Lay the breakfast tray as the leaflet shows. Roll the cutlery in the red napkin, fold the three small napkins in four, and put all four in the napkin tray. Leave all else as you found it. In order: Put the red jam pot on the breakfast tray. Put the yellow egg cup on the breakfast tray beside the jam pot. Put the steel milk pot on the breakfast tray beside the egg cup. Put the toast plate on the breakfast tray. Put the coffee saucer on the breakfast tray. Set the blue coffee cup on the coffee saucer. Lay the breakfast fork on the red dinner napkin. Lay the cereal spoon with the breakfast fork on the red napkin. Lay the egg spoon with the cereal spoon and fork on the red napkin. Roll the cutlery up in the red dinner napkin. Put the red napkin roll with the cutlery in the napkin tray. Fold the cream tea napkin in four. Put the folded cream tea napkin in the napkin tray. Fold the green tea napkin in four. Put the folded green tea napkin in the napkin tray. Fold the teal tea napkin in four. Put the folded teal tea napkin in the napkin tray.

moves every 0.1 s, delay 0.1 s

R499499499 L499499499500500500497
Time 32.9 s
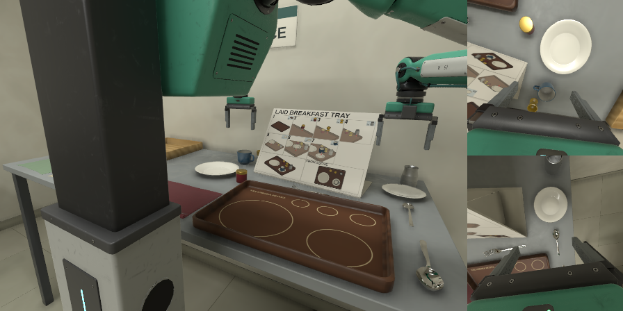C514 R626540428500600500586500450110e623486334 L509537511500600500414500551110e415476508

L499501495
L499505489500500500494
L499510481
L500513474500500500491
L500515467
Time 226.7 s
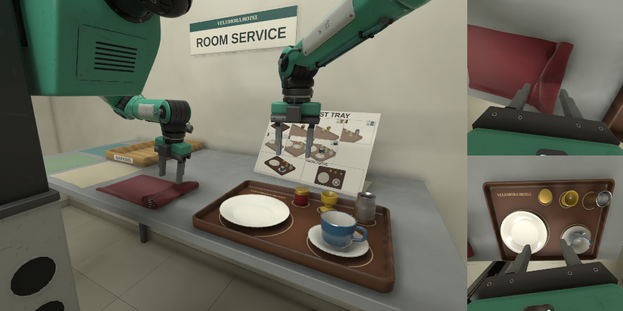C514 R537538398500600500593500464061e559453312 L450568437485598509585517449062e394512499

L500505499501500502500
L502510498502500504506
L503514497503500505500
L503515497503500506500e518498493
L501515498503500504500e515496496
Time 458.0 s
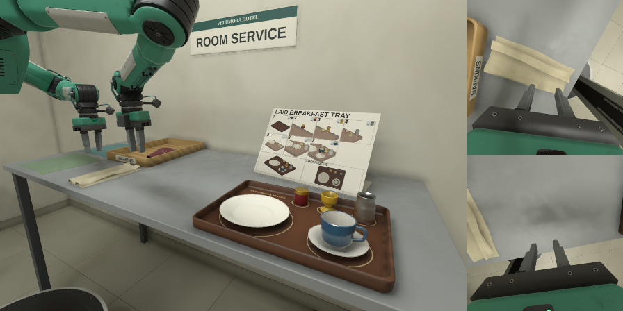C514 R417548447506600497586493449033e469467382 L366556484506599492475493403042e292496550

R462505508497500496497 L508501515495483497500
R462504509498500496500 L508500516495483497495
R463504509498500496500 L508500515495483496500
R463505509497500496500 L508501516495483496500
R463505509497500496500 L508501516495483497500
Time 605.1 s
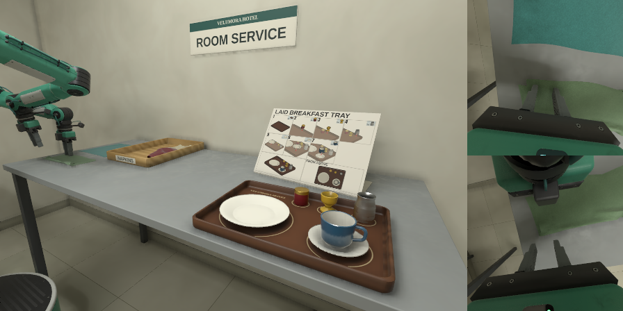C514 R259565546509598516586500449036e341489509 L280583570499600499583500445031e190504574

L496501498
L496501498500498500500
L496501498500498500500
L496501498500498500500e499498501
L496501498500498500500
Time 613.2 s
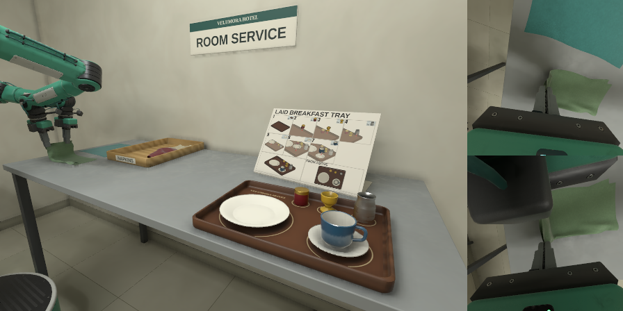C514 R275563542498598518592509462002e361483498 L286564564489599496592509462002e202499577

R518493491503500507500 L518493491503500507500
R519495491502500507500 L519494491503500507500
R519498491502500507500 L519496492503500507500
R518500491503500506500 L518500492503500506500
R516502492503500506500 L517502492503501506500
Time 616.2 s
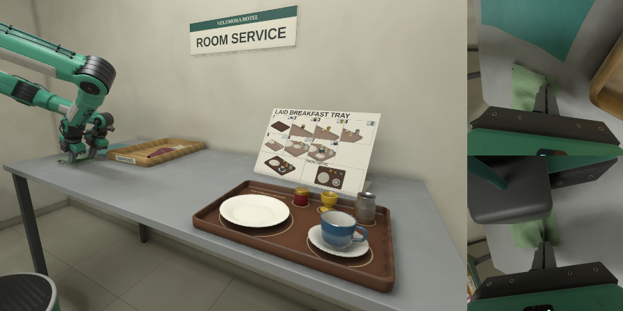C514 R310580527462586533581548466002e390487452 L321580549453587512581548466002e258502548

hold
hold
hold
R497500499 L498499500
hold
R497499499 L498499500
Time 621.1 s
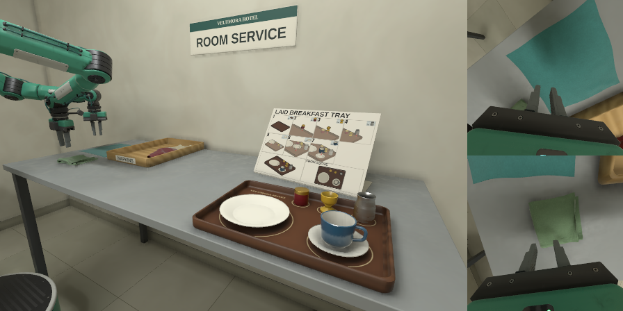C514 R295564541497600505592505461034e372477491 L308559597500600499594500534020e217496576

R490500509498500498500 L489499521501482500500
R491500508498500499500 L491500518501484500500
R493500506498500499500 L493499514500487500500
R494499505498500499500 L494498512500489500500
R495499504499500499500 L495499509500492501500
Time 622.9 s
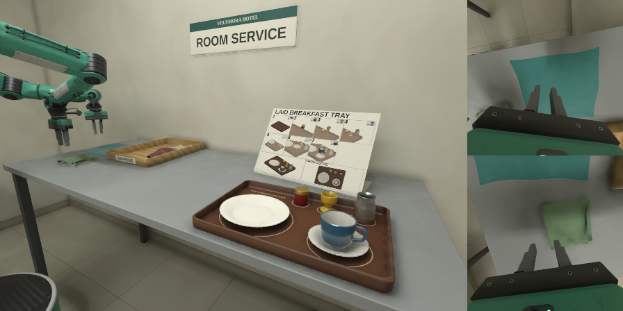C514 R290564547500600500592500461037e364477498 L303559608500600499578500563020e215495577

R505513500499499498500
R506518501499498498500
R506519502499498498497
R505519502499498497500
R505518501500498497500
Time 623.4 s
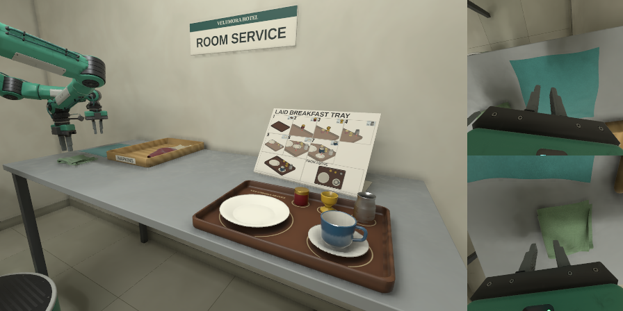C514 R293573548504600498593495464034e361481499 L303559608500600499578500563020e215495577

R504515501500498498500
R503511500
R502508500500500499500
R501507499
R500507499
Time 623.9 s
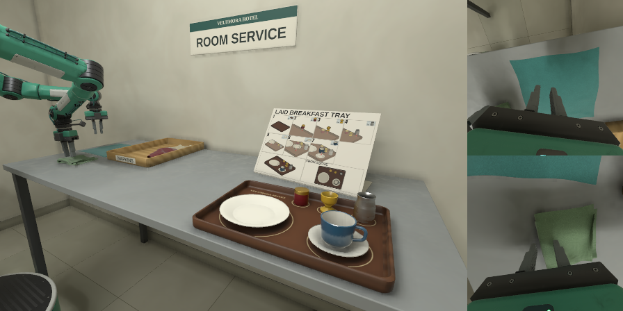C514 R295580548506600497594493466034e359484499 L303559608500600499578500563020e215495577

R500506499
R500506499
R500506499
hold
R500501499
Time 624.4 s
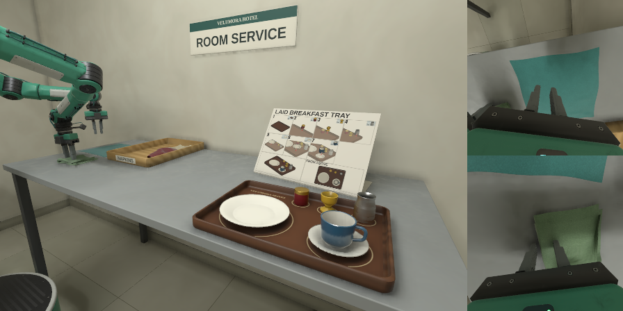C514 R295583548506600498594493466034e358486499 L303559608500600499578500563020e215495577

hold
hold
R501501499500500500495
R502501498500500500489
R504501498
R504501498500500499493
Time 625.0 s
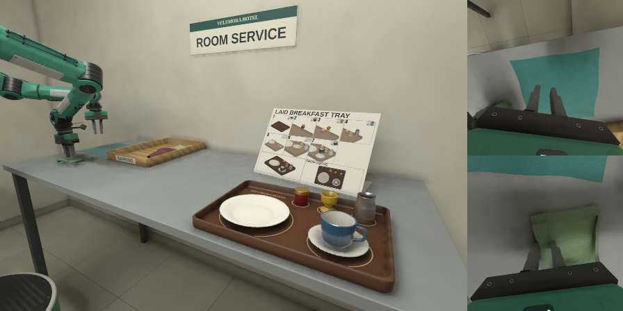C514 R295583548506600498594494466023e359486499 L303559608500600499578500563020e215495577

R504501497
R503501497500500500494
R504501497
R504501498500500500496
R504501498
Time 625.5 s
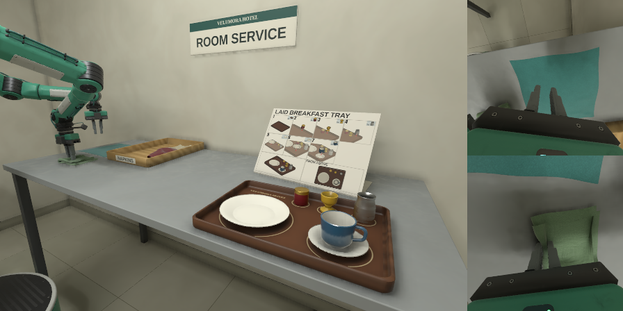C514 R297583548506600498594493466010e360486498 L303559608500600499578500563020e215495577

R504501497500500500495
R504502497500500500495
R503502497
hold
R502502498
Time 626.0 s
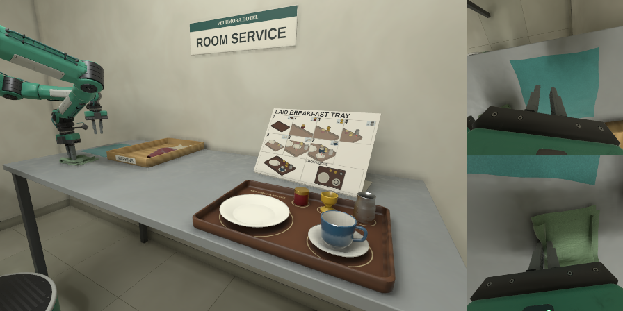C514 R298583547506600498594493466009e361485498 L303559608500600499578500563020e215495577

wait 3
R502496497
R503491497
R504487498
R503485498
R503484498
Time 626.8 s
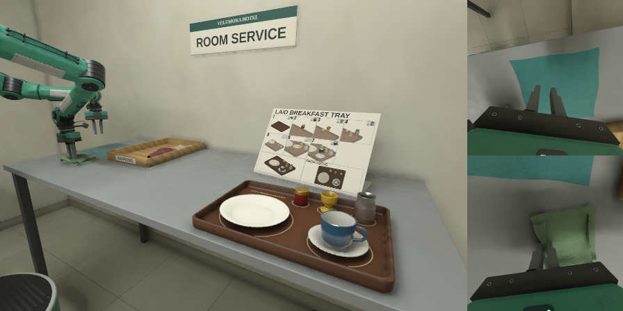C514 R299579547506600498594493466009e363483497 L303559608500600499578500563020e215495577

R503485498 L499499499
R503486498
R502488498
R501492498
hold
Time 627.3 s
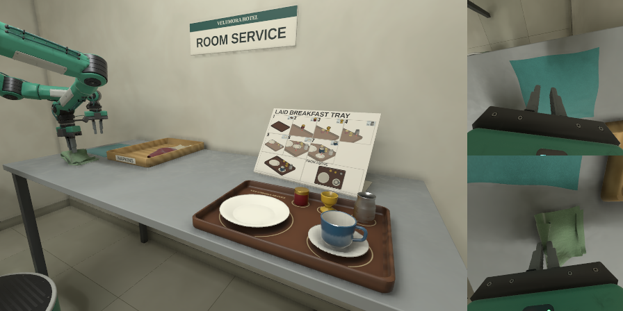C514 R301572546506600498594493466009e366479496 L303559608500600499578500563020e215495577

R500499499
hold
R500498499
R502492498
R505485497
R507480497
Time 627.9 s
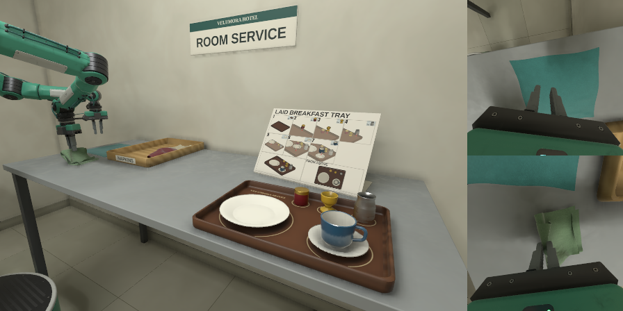C514 R302569546506600498594493466009e367477495 L303559608500600499578500563020e215495577

R507478496
R507477496
R508478496
R508479496499501500500
R509478496
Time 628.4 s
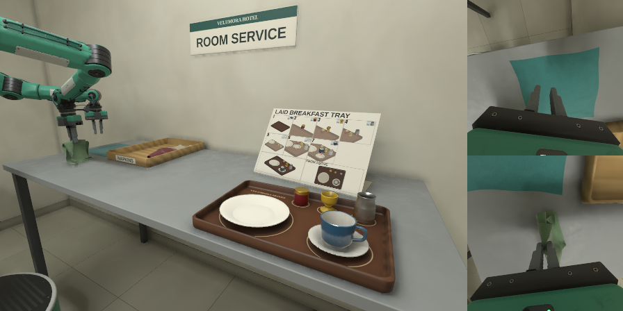C514 R306558544506600497594493466009e372470493 L303559608500600499578500563020e215495577

R511477496500501499500
R512477497500502499500
R513479497499503498500
R514480497
R516481498499502498500
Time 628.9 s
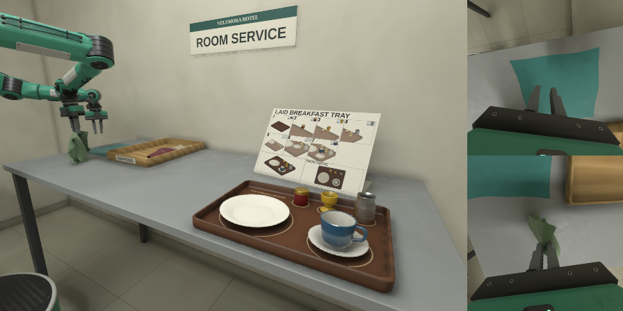C514 R313547543508600496592491463009e377463489 L303559608500600499578500563020e215495577

R518484499
R521487500499502498500
R525490501499503498500
R528493503499502498500
R529496504499502498500
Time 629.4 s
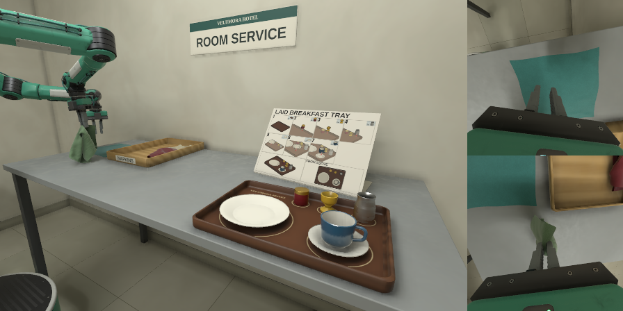C514 R325541544511599494591487459009e382458484 L303559608500600499578500563020e215495577

R529497504499502497500
R529496504500502497500
R530496504500502498500
R529496504499502498500
R530496504499502497500
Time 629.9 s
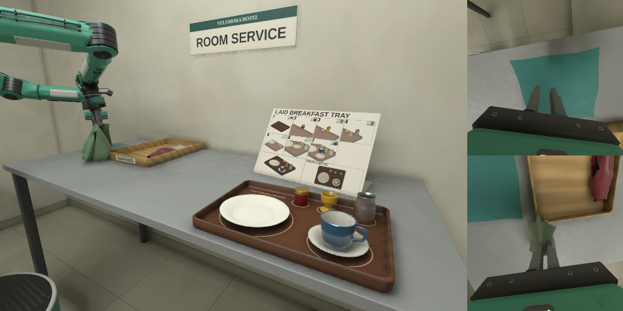C514 R341540546515599492588483456009e385456479 L303559608500600499578500563020e215495577

R529496504499502497500
R529497504499502498500e503496496
R529498503499502498500e502497497
R527498503499501498500e502499497
R525499503499501497500e501500498
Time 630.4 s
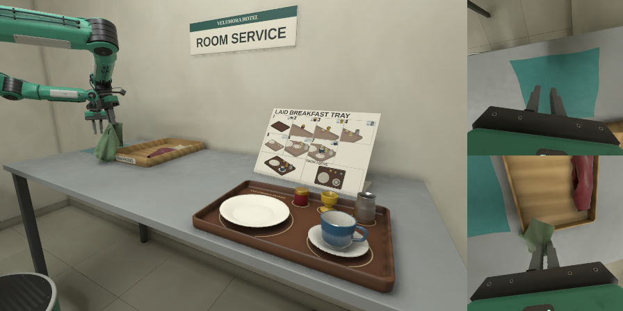C514 R356539548518598489586479454009e387454475 L303559608500600500578500563020e215495577

R525502502499501497500e500501500
R525502502499501497500
R525502502499501498500
R524502502499502498500
R525502502499502497500
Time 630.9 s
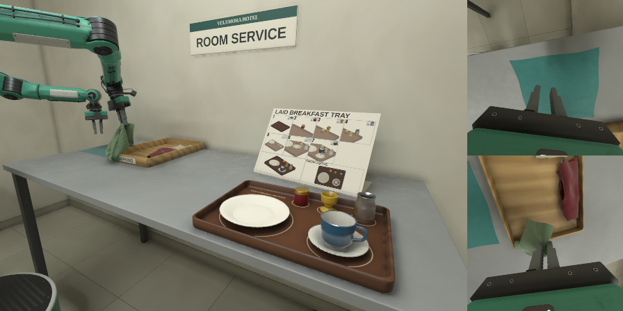C514 R369540550522597487584474452009e388454474 L303559608500600499578500563020e215495577

R525502502499501497500
R524502502499501497500
R523502502
R519501502500501498500
R514500501500501498500
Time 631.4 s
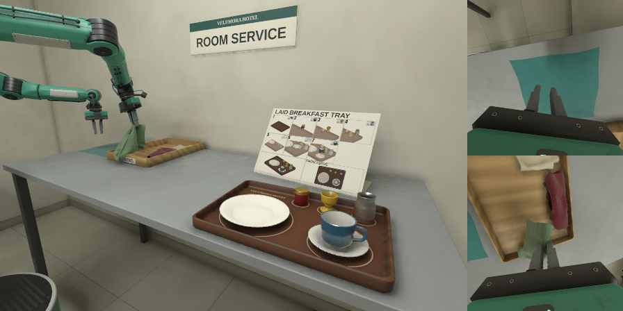C514 R382542551526595485582470451009e388455474 L303559608500600499578500563020e215495577

R507500500
hold
hold
hold
hold
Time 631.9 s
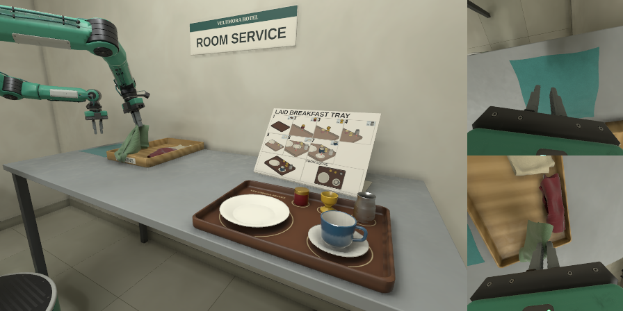C514 R384542551527595484581469451009e388455474 L303559608500600499578500563020e215495577

hold
hold
R498498500
hold
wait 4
R494493495500500501500
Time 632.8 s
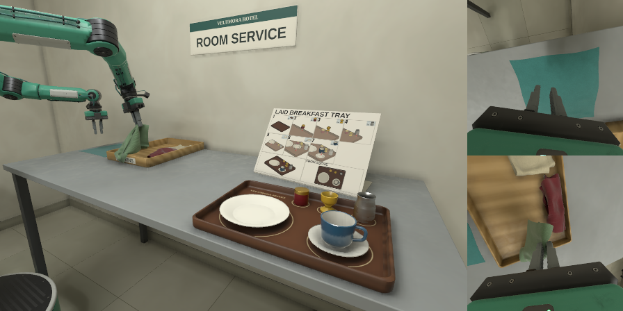C514 R384542552527595484581469451009e388455474 L303559608500600499578500563020e215495577

R489488492500500502500
R486483490501500502500
R484482489501500502500
R484481489501500502500
R483482489501500503500
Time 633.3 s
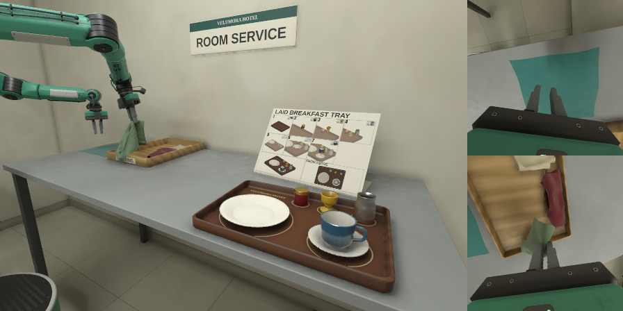C514 R378535547524596486582472451009e391451469 L303559608500600499578500563020e215495577

R483483489
R483484488501500502500
R482485488501500502500
R481485488
R480487487500500501500
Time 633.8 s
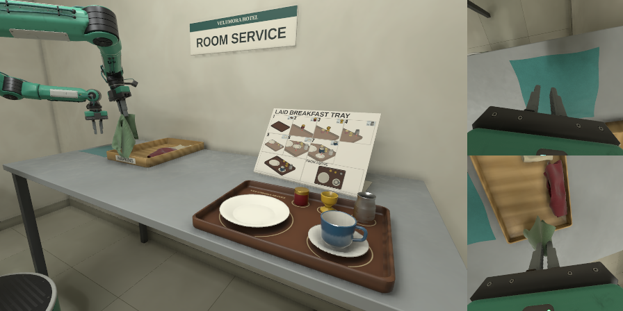C514 R370527542520597488583476450009e393447465 L303559608500600499578500563020e215495577

R480488487500500501500e501493497
R480488487501500501500e501494497
R480488487501500501500e501494497
R480490486500500502500
R480492486
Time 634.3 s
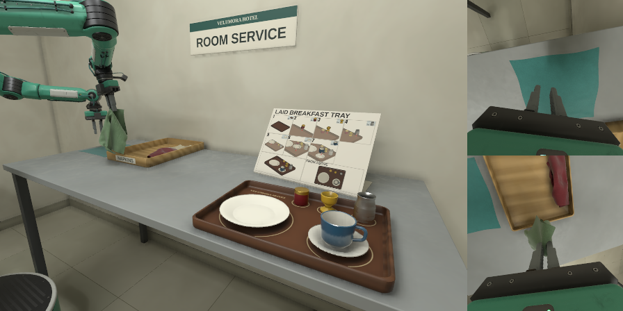C514 R360521535519598489584478450009e394444462 L303559608500600499578500563020e215495577

R481493486
R481495485
R482497485
R483498484
R483498484
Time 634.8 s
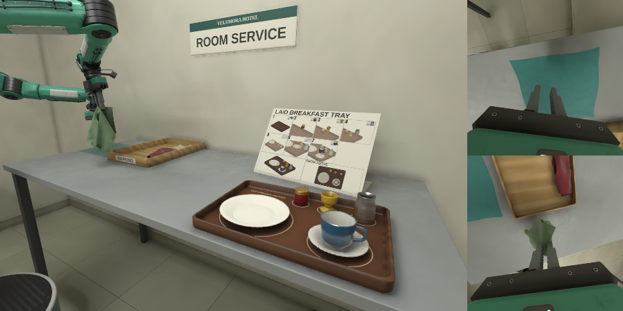C514 R350519528518598489584479450009e394443461 L303559608500600499578500563020e215495577

R483499484
R485499487
R488499490
R492499494
hold
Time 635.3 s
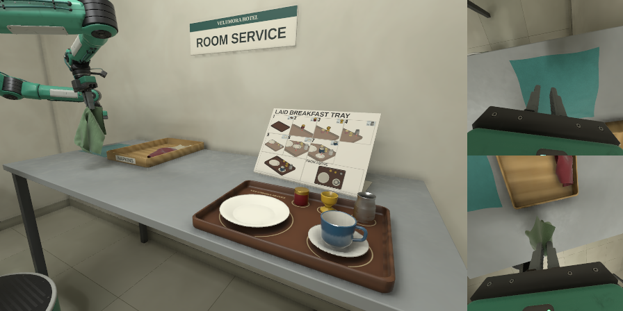C514 R343519522518598489584479450009e394443460 L303559608500600499578500563020e215495577

hold
hold
hold
hold
hold
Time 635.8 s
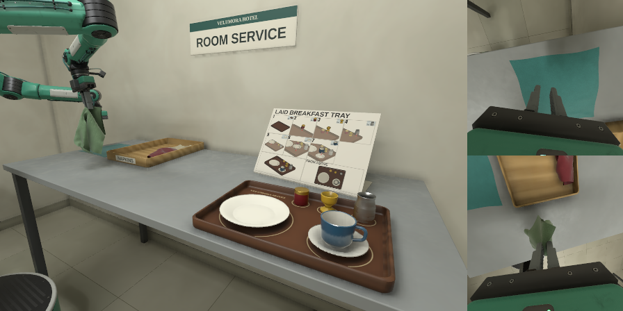C514 R343519522518598489584479450009e394443461 L303559608500600499578500563020e215495577

hold
hold
hold
hold
hold
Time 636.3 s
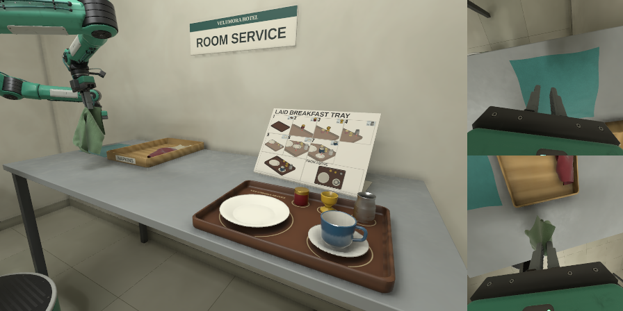C514 R343519522518598489584479450009e394443461 L303559608500600499578500563020e215495577

hold
hold
hold
hold
hold
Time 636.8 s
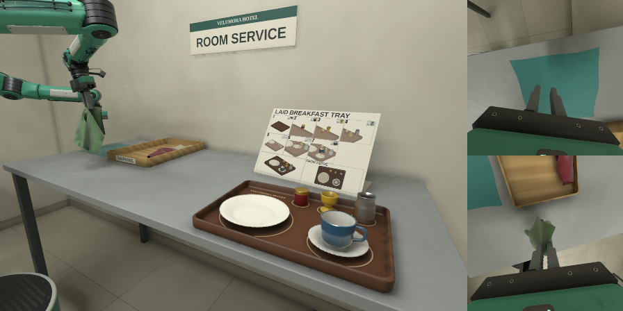C514 R343519522518598489584479450009e394443461 L303559608500600499578500563020e215495577

hold
hold
hold
hold
hold
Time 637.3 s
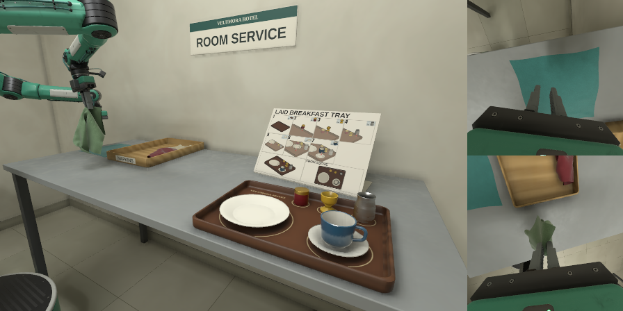C514 R343519522518598489584479450009e394443461 L303559608500600499578500563020e215495577

hold
hold
hold
hold
R497507500500500499500
R494515502499500498500
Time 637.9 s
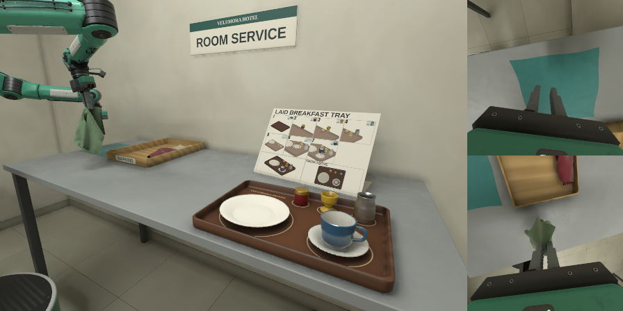C514 R343519522518598489584479450009e394444461 L303559608500600499578500563020e215495577

R491519504499500497500e492507519
R488518506499500497500e490507522
R486517507499500498500e488508524
R484517507499500498500
R483517508499500498500
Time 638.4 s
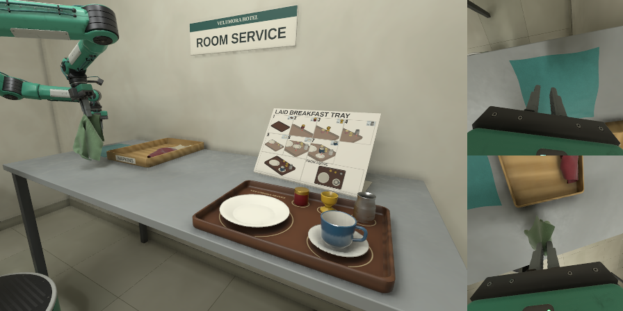C514 R337530525522597486583474450009e389448472 L303559608500600499578500563020e215494577

R484517508
R484517509499500498500
R484516509
R483516508499500498500
R484516508
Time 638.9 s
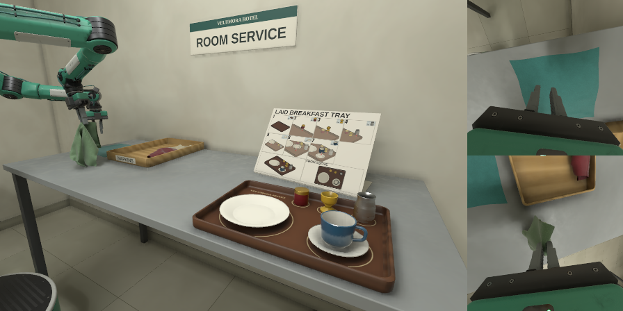C514 R329538530525596484582471450009e382454483 L303559608500600499578500563020e215494577

R484517508499499498500
R484517508
R484517508500500498500
R484517508
R484517508499500498500
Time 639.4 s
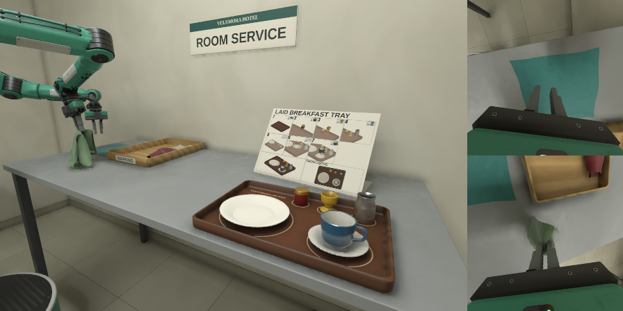C514 R321547535528594483581467451009e374461493 L303559608500600499578500563020e215494577

R484517508
R484517508499500499500
R484517508499500499500
R484517508500500498500
R485516508500500498500
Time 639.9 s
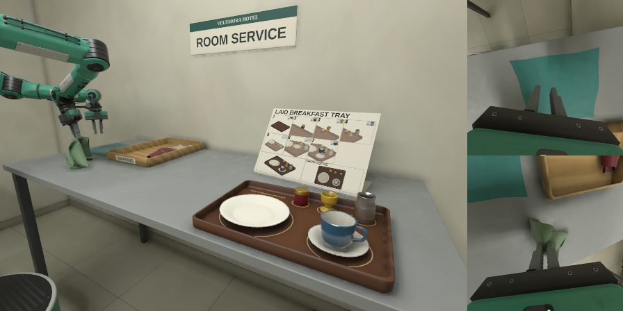C514 R313557540530593481580464452009e364468501 L303559608500600499578500563020e215494577

R485516507
R486515507499500499500
R486514507
R487514507500500499500
R487514507
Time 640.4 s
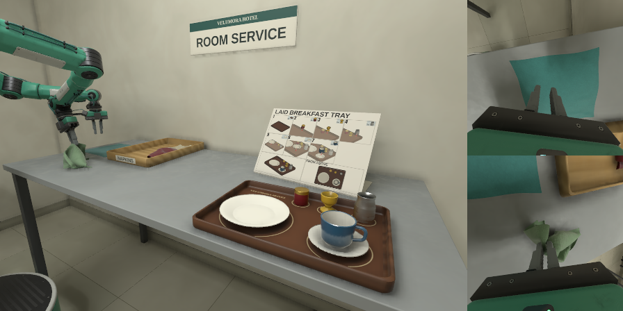C514 R305565544533592479579461452009e354474506 L303559608500600499578500563020e215494577

R487513506500500499500
R487512507
R487513507500499499500
R487513507
R487511506500500499500
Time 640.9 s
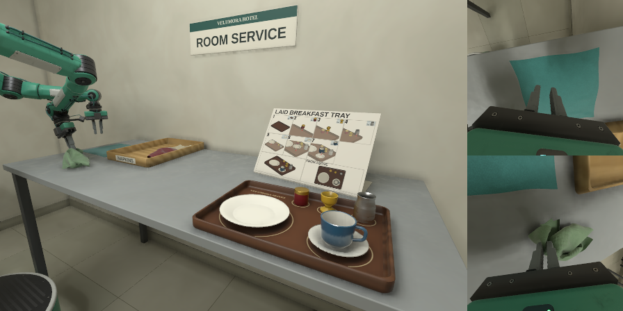C514 R298573549534592479579460453009e345480510 L303559608500600499578500563020e215494577

R487510506
R487508506
R488507506
R489507505
R489507505
